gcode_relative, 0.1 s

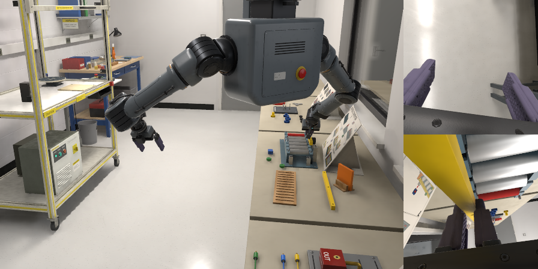R 452 -742 965, 54 -50 -68, 68 73 0, 15. L 529 214 1042, 19 -50 -85, -80 -58 16, 94. Base. Camera -1014 937 1657, 80 -51 -31, -54 -84 0

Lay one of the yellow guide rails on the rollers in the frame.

T1 G91 G1 X0.0 Y0.9 Z-2.4 A0.0 B0.0 C0.0 S0.1
